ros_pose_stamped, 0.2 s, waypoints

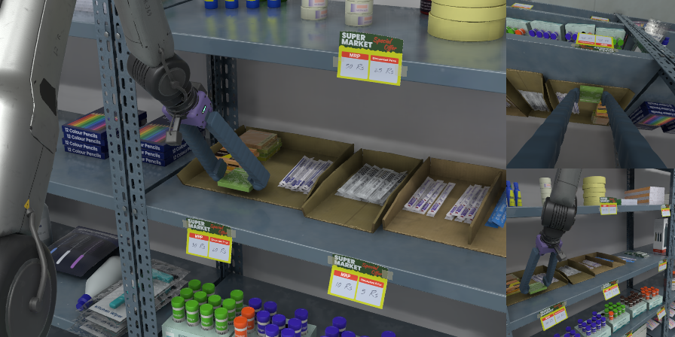R 779 -478 975, 47 -45 -75, 69 72 0, 78. Camera -687 -117 1655, 88 -24 -41, -27 -96 -2
pose: {position: {x: 0.7786, y: -0.4783, z: 0.9746}, orientation: {x: 0.349, y: 0.869, z: -0.130, w: 0.325}}
gripper: {position: 0.0782}

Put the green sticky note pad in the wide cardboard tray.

pose: {position: {x: 0.7785, y: -0.4787, z: 0.9758}, orientation: {x: 0.349, y: 0.869, z: -0.129, w: 0.327}}
gripper: {position: 0.0739}
